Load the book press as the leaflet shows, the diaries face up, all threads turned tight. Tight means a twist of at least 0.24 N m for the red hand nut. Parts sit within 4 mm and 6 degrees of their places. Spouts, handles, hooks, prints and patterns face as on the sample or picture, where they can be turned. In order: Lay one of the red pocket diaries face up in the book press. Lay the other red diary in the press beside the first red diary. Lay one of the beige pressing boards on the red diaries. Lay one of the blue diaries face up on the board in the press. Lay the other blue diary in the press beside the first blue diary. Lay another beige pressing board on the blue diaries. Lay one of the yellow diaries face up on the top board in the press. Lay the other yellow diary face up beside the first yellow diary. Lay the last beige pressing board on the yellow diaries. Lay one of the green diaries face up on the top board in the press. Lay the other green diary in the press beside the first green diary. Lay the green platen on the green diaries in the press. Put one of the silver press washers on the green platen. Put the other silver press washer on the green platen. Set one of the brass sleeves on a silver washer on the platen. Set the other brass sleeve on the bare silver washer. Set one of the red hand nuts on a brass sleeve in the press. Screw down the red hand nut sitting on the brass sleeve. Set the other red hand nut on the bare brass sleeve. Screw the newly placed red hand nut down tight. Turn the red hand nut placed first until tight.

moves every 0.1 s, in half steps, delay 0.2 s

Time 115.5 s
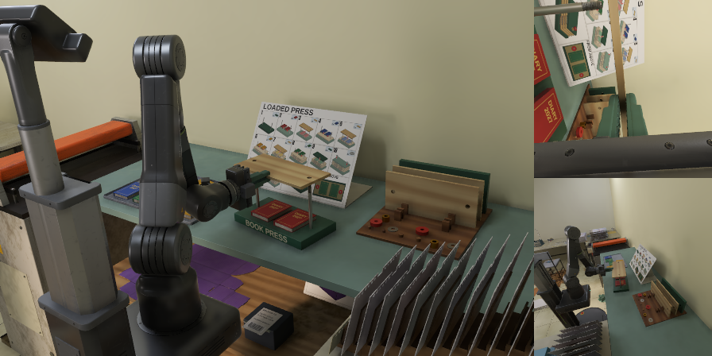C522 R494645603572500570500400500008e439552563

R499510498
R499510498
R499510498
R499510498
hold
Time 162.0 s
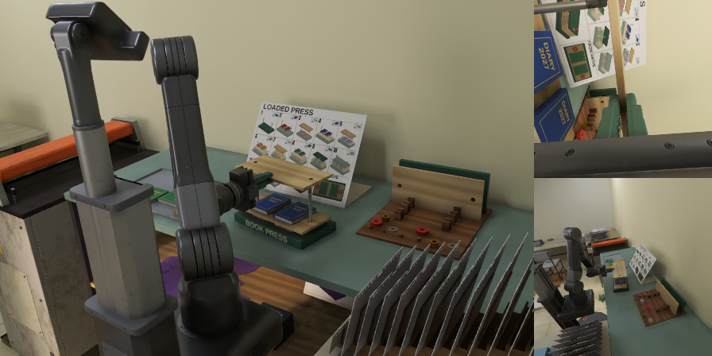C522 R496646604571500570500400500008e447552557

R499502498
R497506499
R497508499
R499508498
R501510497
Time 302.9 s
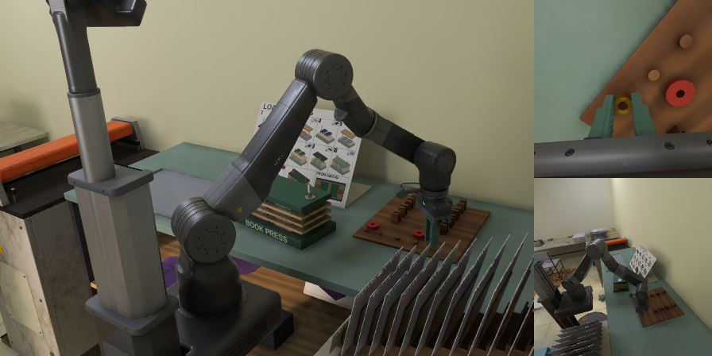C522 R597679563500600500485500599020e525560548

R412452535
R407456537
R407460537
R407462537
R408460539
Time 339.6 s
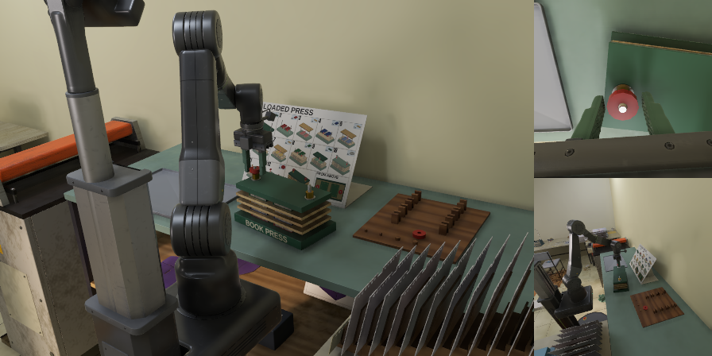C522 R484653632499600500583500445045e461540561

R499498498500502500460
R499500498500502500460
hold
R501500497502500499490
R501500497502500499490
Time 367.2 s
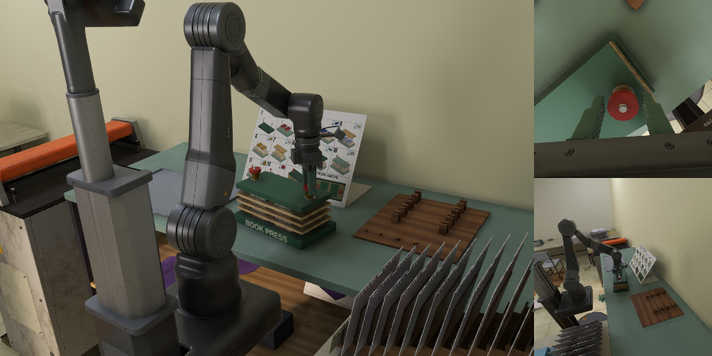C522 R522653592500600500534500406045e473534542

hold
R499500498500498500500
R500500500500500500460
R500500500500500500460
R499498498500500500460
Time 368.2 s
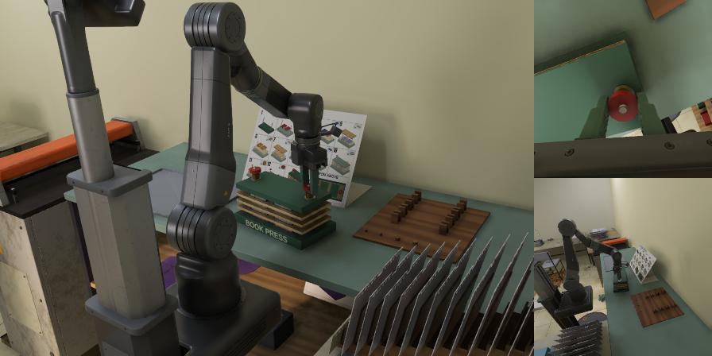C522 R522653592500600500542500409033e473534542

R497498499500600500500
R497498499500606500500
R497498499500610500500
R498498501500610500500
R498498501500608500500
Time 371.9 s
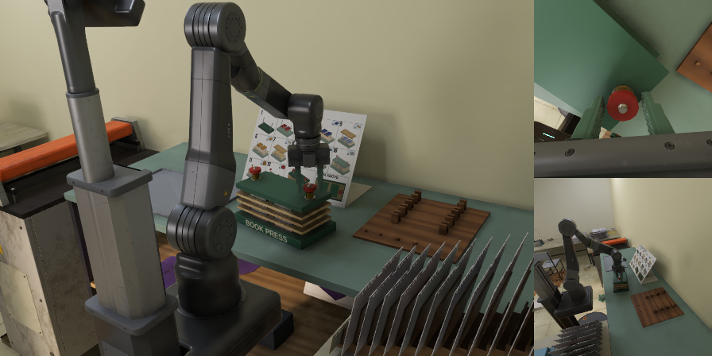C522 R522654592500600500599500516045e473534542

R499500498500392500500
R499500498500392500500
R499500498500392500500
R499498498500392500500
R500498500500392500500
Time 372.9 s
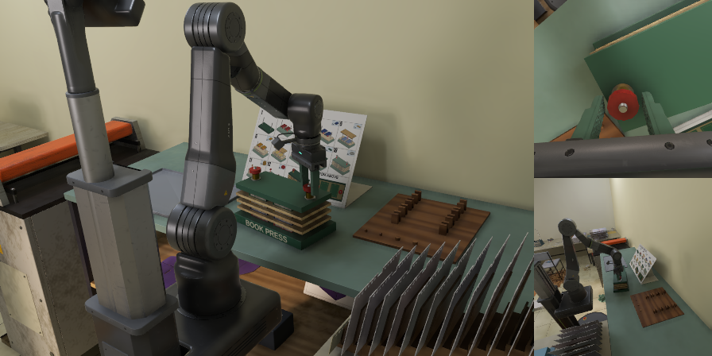C522 R522654592500600500439500579045e473534542

R499498498500392500500
R500500500500392500500
R500500500500392500500
R499498498500390500500
R499498498500390500500
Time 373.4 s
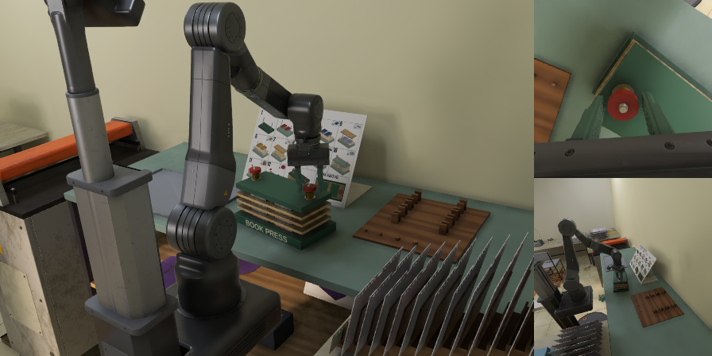C522 R522654592500600500400500499045e473534542

R499500498500392500500
R499500498502392499500
R499498498502392499500
R499498498500392500500
R500500500500392500500
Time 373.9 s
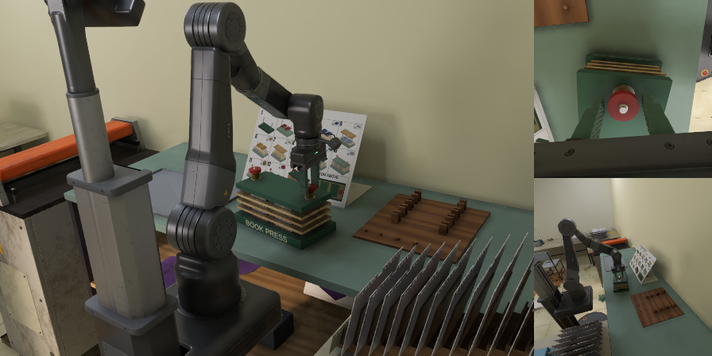C522 R522654592500600501460500409045e473534542

R500500500500394500500
R499498498500408500500
R499498498500428500500
R499500498500460500500
hold
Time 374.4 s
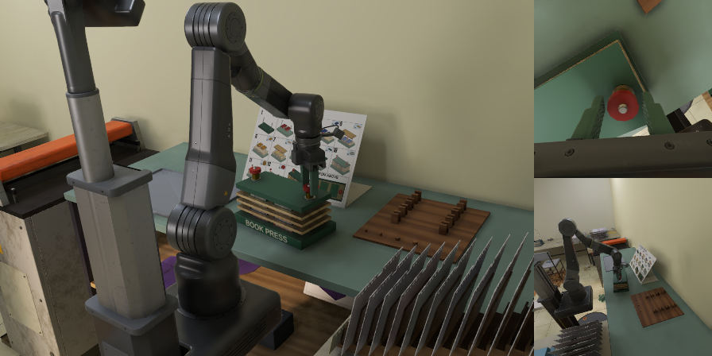C522 R522654592499600500546500411045e473534542

R498498501502498499500
R500498500502500499460
R499500498500500500460
R499500498500500500460
hold
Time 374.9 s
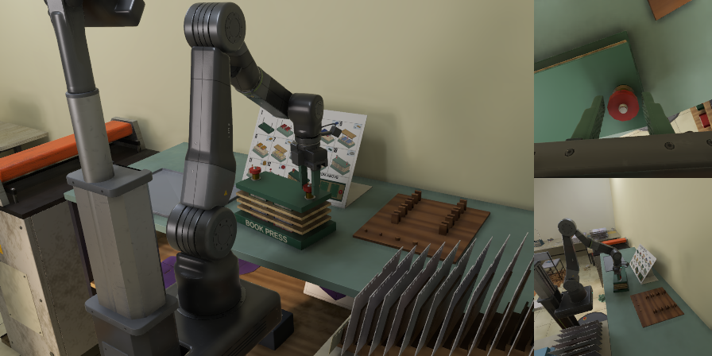C522 R522654592499600500552500414045e473534542

R499498498500500500490
R499498498500500500490
R499498498500506500490
R499498498500530500500
R499498498500558500500
R499498498500584500500
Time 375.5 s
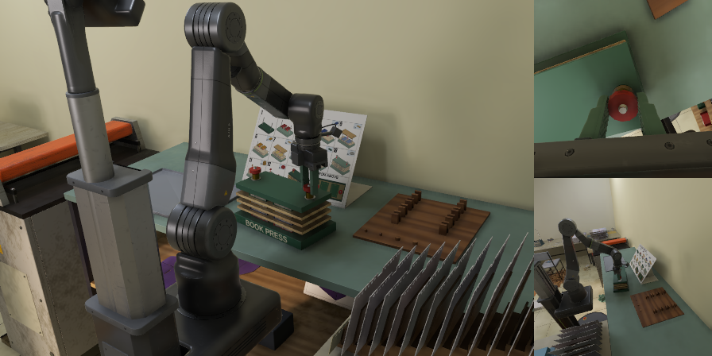C522 R522654592499600500543500410033e473534542

R499498498500600500500
R500498500500606500500
R500498500500608500500
R500498500500610500500
R500498500500610500500
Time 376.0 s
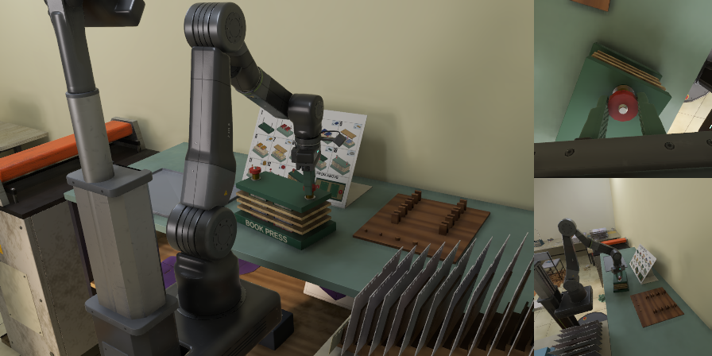C522 R522654592500600500454500411033e473534542

R500498500500608500500
R500498500500608500500
R500498500500608500500
R500498500500608500500
R500498500500608500500
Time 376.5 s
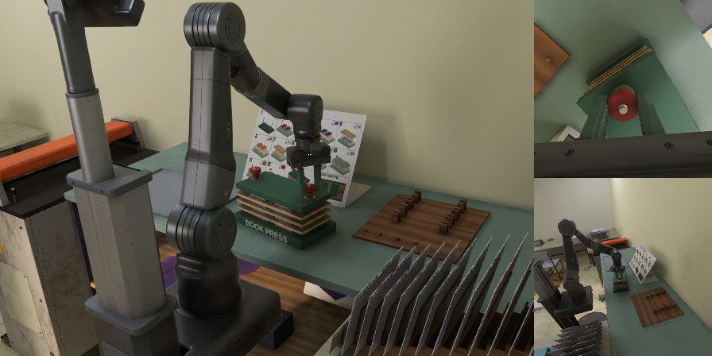C522 R522654592500600500400500494033e473534542

R500498500500608500500
R500498500500608500500
R500498500500610500500
R500498500500610500500
R500498500500608500500
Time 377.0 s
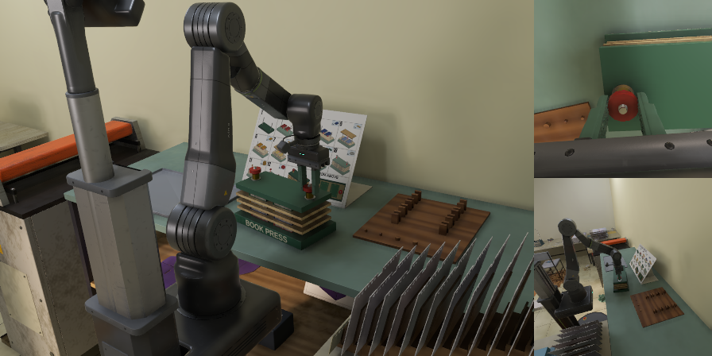C522 R522654592500600500444500583033e473534542

R500498500500608500500
R500498500500608500500
R500498500500608500500
R500498500500608500500
R500498500500608500500
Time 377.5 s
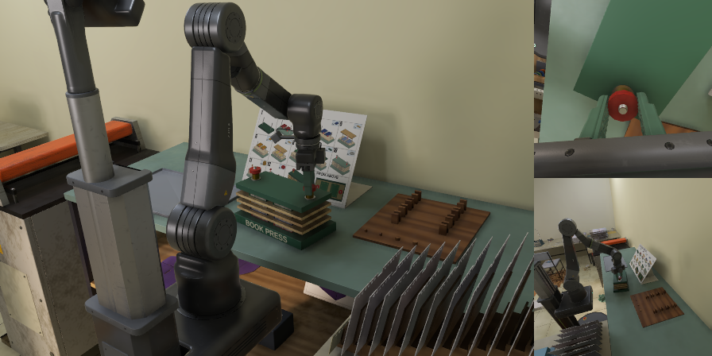C522 R522654592500600499543501590033e473535543

R500498500500610500500
R499498498500610500500
R499498498500606500500
R499498498500592500500
R499498498500572500512
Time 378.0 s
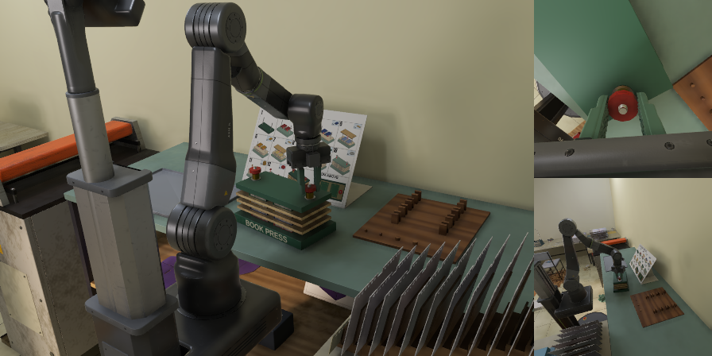C522 R522654592499600500598501519033e473535543

R499498498500540500500
R499498498500514500500
hold
hold
hold
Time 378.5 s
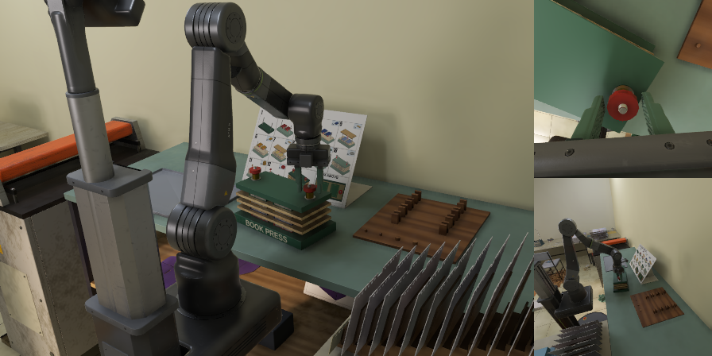C522 R522654592499600500597501475045e473534542

R499500498500470500500
R499500498500438500500
R500500500500414500500
R500498500500400500500
R499498498500394500500
R499500498500392500500
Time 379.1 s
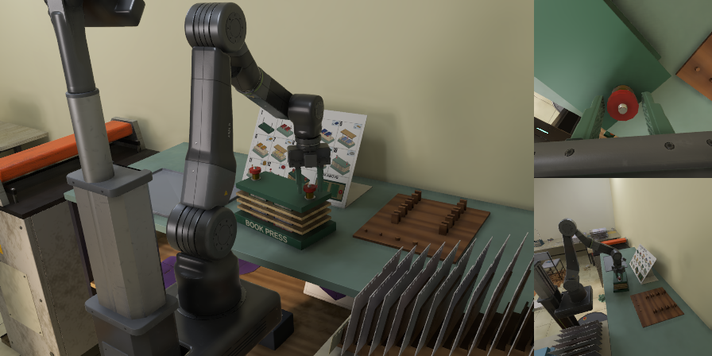C522 R522654592499600499597501525045e473535543

R499500498500392500500
R499498498500392500500
R499498498500390500500
R500500500500390500500
R500500500500392500500
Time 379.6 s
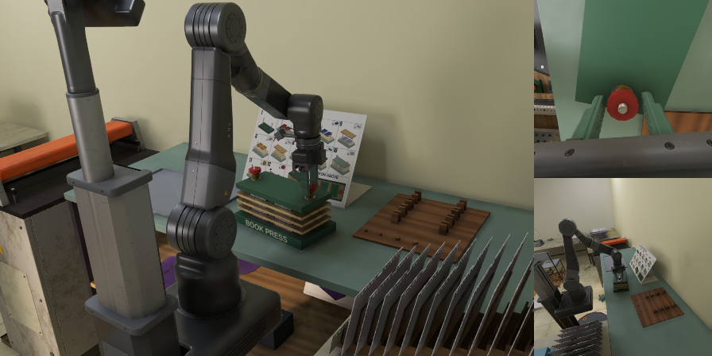C522 R522654592500600499538501593045e473534542

R499498498500392500500
R499498498500392500500
R499500498500392500500
R499500498500392500500
R497500499500392500500
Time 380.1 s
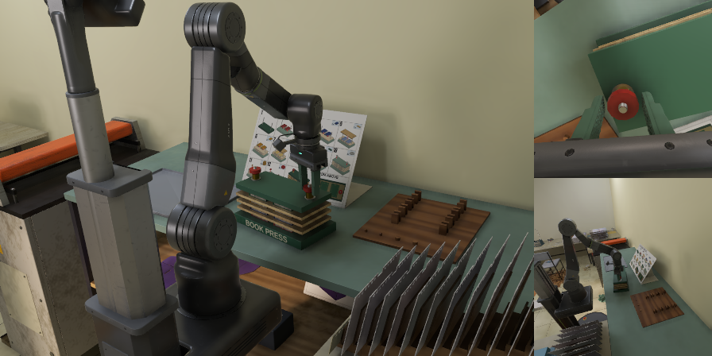C522 R522654592501600500431500573045e473534542

R497498499500392500500
R499498498500392500500
R500500500500392500500
R500500500500392500500
R499500498500392500500
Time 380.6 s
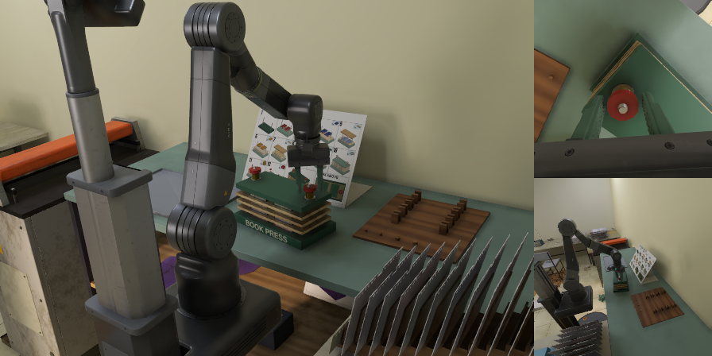C522 R522654592500600501402500478045e473534542

R499498498500392500500
R499498498500392500500
R499500498500392500500
R499500498500392500500
R500498500502394499500
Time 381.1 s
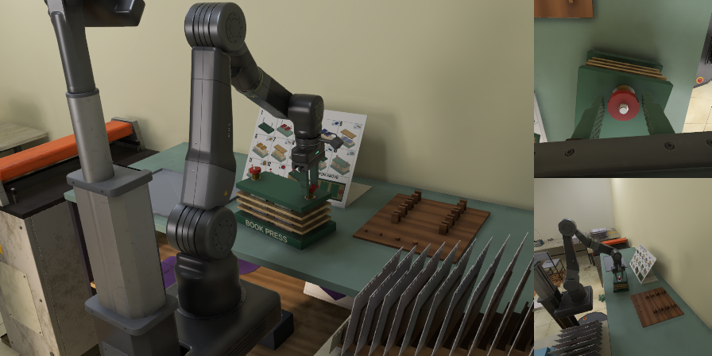C522 R522654592499600500469500405045e473535542

R500498500502408499500
R499498498500428500500
R499500498500458500500
hold
hold
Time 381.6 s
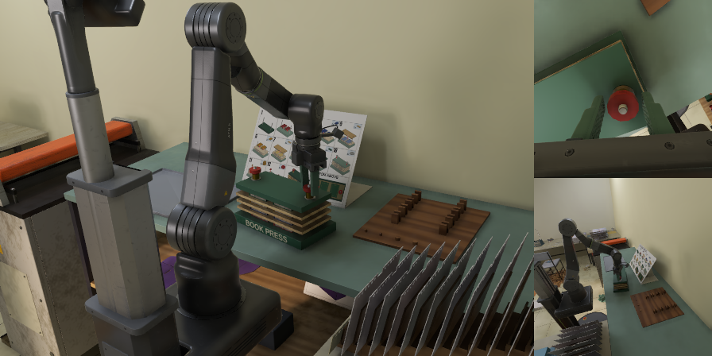C522 R522654592499600500549500413045e473535542

R497498499500500500460
R497498499500500500460
R499500498500500500460
R500500500500500500460
R500500500500500500490
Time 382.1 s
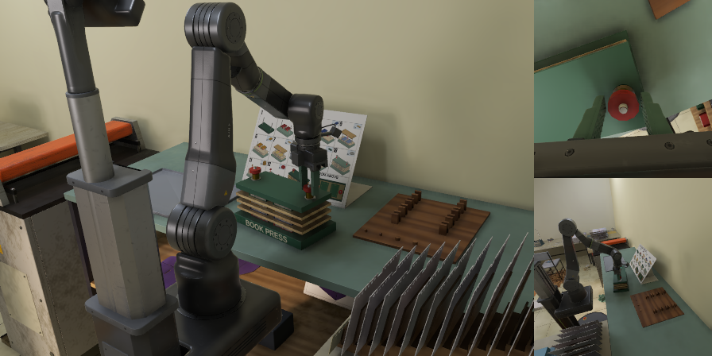C522 R522654592499600500552500414033e473534542

R500500500500500500490
R500500500500506500490
R500500500500530500500
R500500500500558500500
R500500500500584500500
R500500500500600500500
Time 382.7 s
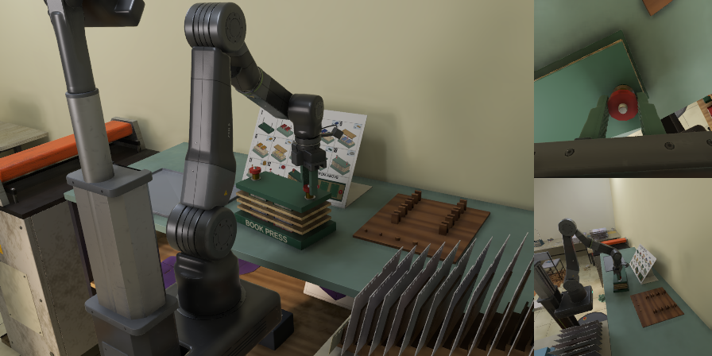C522 R522654592499600500537500407033e473534542

R500500500500606500500
R500500500500608500500
R500500500500610500500
R500500500500610500500
R500500500500608500500
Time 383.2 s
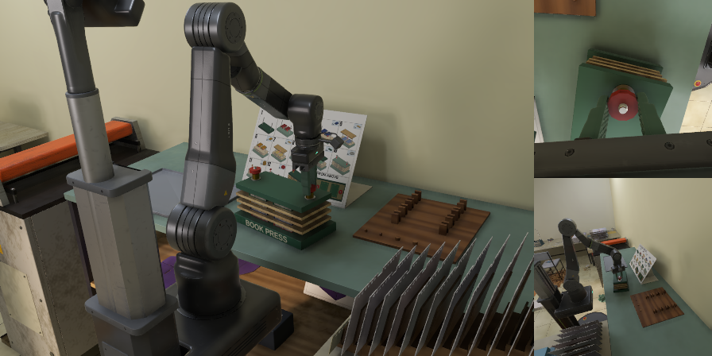C522 R522654592500600501436500423033e473534542

R500500500500608500500
R500500500500608500500
R500500500500608500500
R500500500500608500500
R500500500500608500500
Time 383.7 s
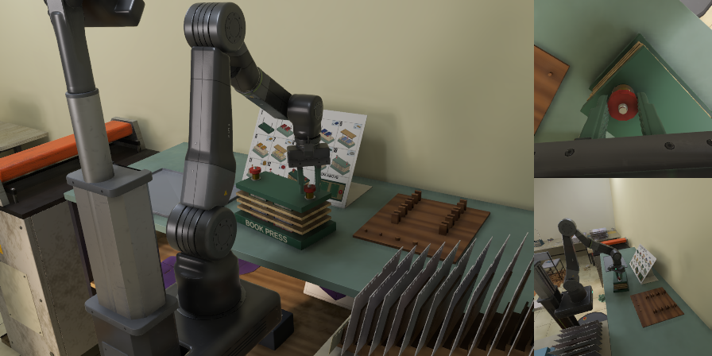C522 R522654592500600500401500515033e473534542

R499500498500608500500
R499500498500610500500
R499500498500610500500
R500500500500608500500
R500500500500608500500
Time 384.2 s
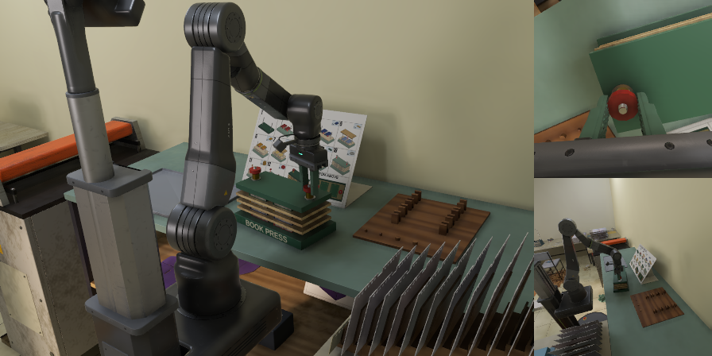C522 R522654592501600500463500593033e473534542

R500500500500608500500
R500500500500608500500
R500500500500608500500
R500500500500608500500
R500500500500610500500
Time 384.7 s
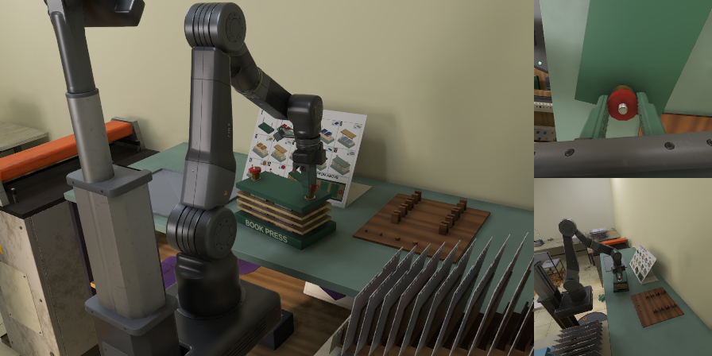C522 R522654592500600499560500580033e473535543

R500500500500610500500
R500500500500606500500
R500500500500592500500
R500500500500572500512
R500500500500542500500
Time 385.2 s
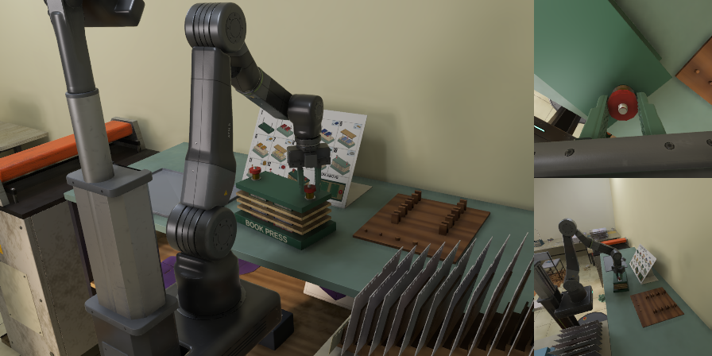C522 R522654592500600499600500494033e473535543

hold
hold
hold
hold
R499498498500472500500
R499498498500442500500
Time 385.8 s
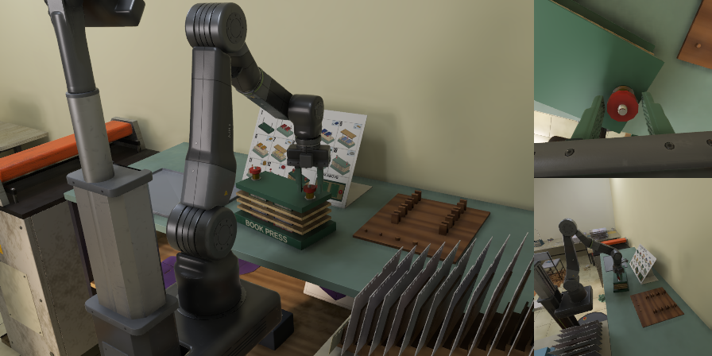C522 R522654592499600499597500475045e474535543

R499500498500422500500
R499500498500408500500
R499500498500400500500
R499498498500400500500
R499498498500400500500
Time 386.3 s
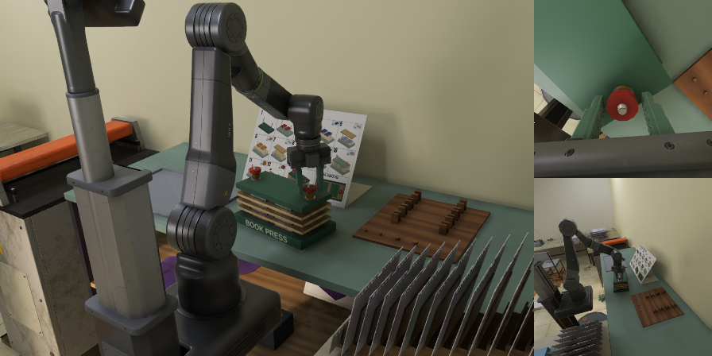C522 R522654592500600499595500531045e473535543

R499500498500400500500
R500500500500400500500
R498500501500400500500
R497498499500400500500
R499498498500400500500
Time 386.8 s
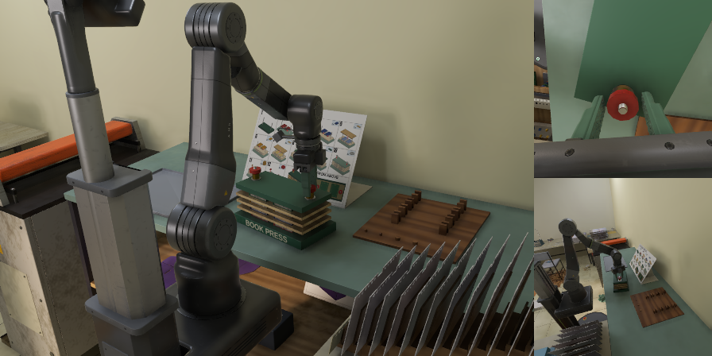C522 R522654592501600500520500598045e473535543

R501500497500400500500
R499500498500400500500
R499498498500398500500
R500498500500398500500
R500500500500400500500
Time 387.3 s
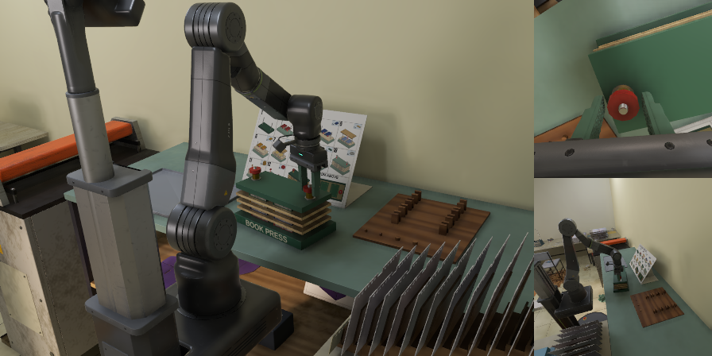C522 R522654592501600500431500573045e473534542

R497500499500400500500
R499500498500400500500
R499498498500400500500
R499498498500400500500
R499498498499400498500
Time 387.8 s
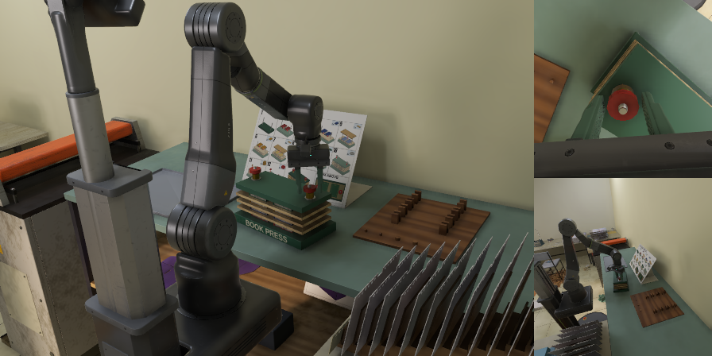C522 R522654592500600501401500485045e473534542

R500500500499400498500
R498500501500402500500
R499500498500414500500
R499498498500434500500
R499498498500462500500
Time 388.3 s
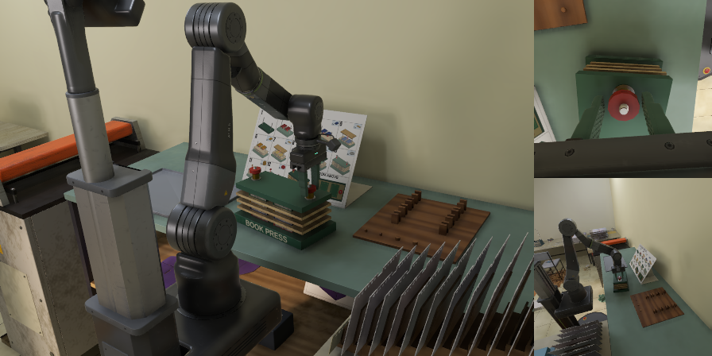C522 R522654592500600500453500412045e473535543

hold
hold
R499500498500502500460
R499500498500500500460
R499500498500500500460
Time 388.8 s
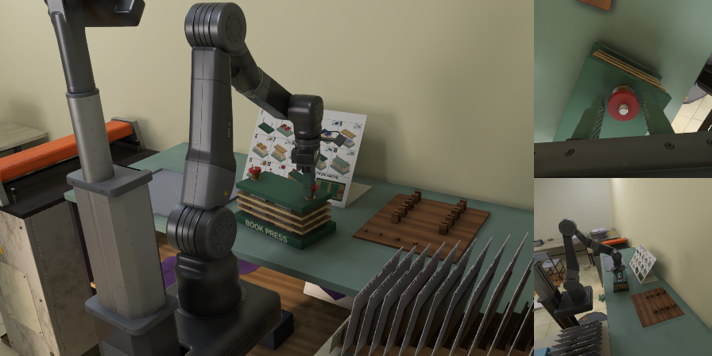C522 R522654592500600500476500403045e473535543

hold
R498498501500500500490
R498498501500500500490
R500498500500500500490
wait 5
R498498501500528500500
R498498501500556500500
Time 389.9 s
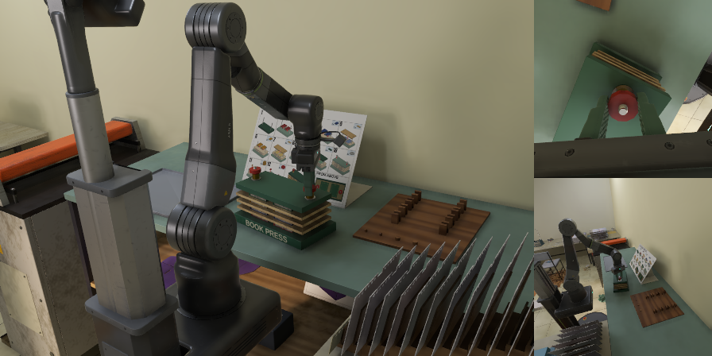C522 R522654592500600500476500403033e473535543

R500498500500578500500
R500500500500594500500
R500500500500600500500
R500500500500600500500
R500500500500600500500
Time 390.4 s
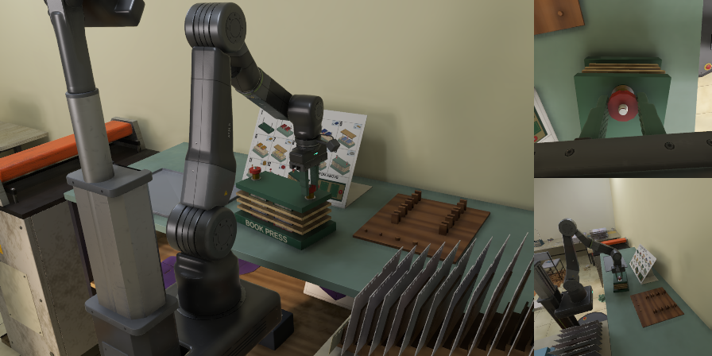C522 R522654592500600500428500430033e473535543

R500500500500600500500
R500500500500602500500
R500500500500598500500
R500500500500580500500
R500498500500560500500
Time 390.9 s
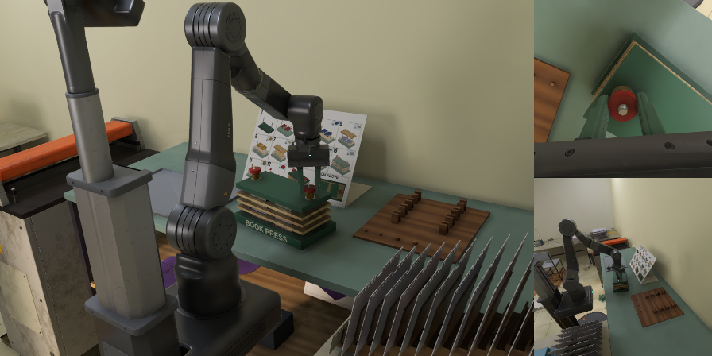C522 R522655592500600500404500526033e473535543

R500498500500550500500
R500498500500550500500
R500498500500550500500
R500498500500550500500
R500498500500550500500
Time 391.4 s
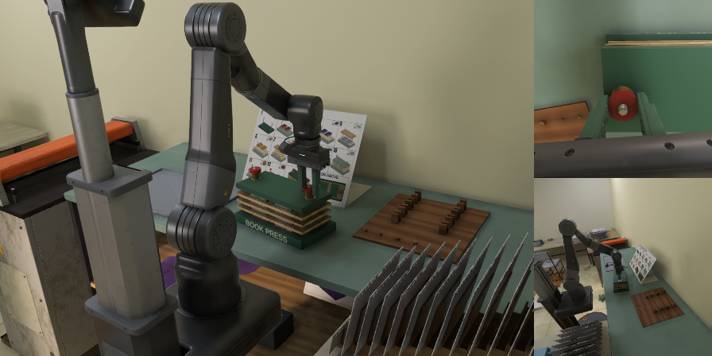C522 R522655592500600500428500570033e473535543

R500498500500548500500
R500498500500548500500
R500498500500550500500
R500498500500550500500
R500498500500548500500
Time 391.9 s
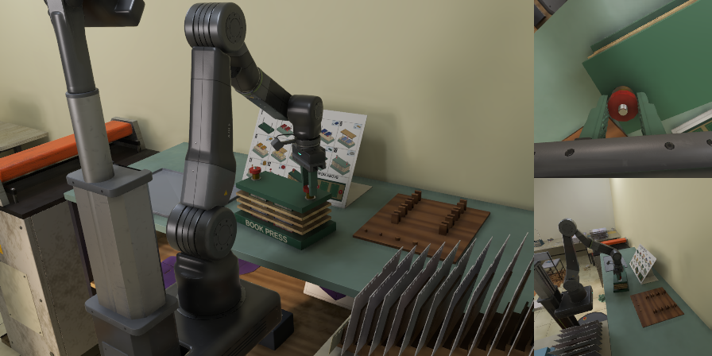C522 R522655592500600500466500594033e473535543

R500498500500548500500
R502498499500550500500
R502498499500550500500
R502498499500548500500
R500498500500548500500
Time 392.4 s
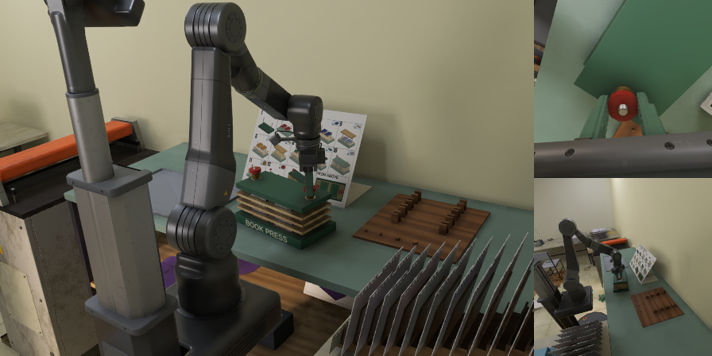C522 R522655592500600500517500599033e473535543

R500498500500550500500
R500498500500550500500
R502498499500548500500
R501498497500548500500
R499498498500548500500
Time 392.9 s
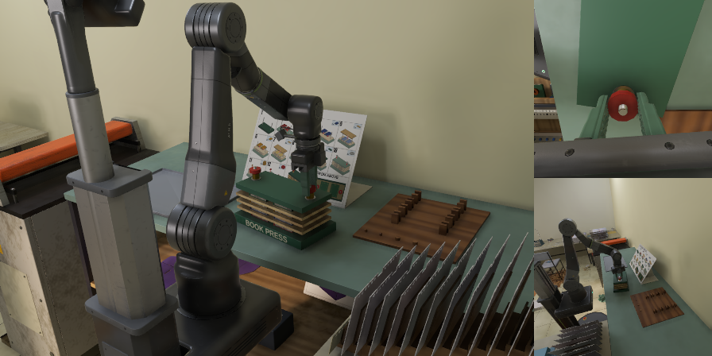C522 R522655592500600500559500581033e473535543

R499498498500550500500
R499498498500550500500
R499498498500548500500
R499498498500548500500
R499498498500548500500
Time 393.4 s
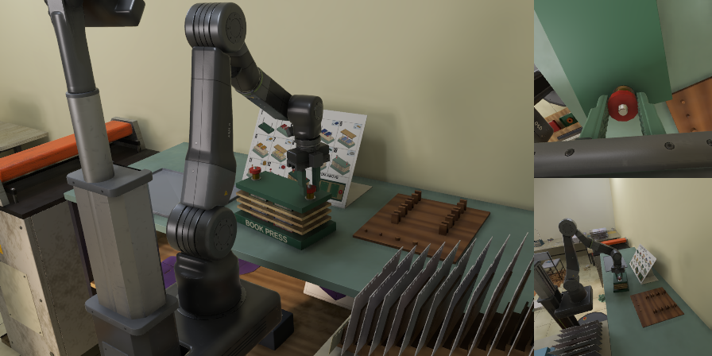C522 R522655592500600500589500546033e473535543

R499498498500548500500
R499498498500548500500
R499498498500548500500
R499498498500548500500
R499498498500546500500
